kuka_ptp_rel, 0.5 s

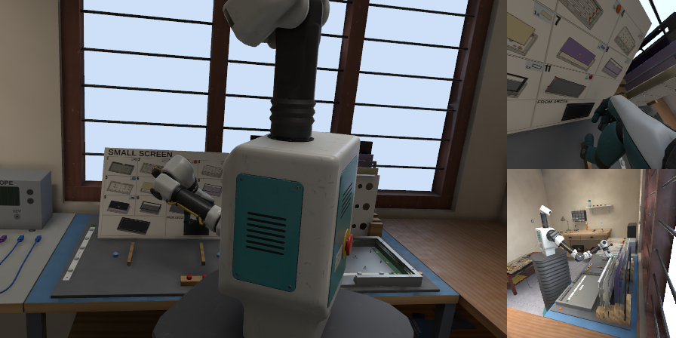R joints 28 32 78 -10 -106 81, 442 -558 901, -4 0 -100, -16 -99 0, 11, tips 18 28 106, 18 66 108, 7 43 74, -10 41 66, -21 39 59. Torso joints 350. Base. Camera -171 615 1433, 33 -91 -25, -93 -36 8

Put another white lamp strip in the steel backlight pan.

PTP_REL {A1 0.01, A2 -0.07, A3 0.08, A4 -0.12, A5 -0.09, A6 -0.02}
GRIP(11.9)
SET_base({forward -1.6, left -46.3, turn_left 16.38})
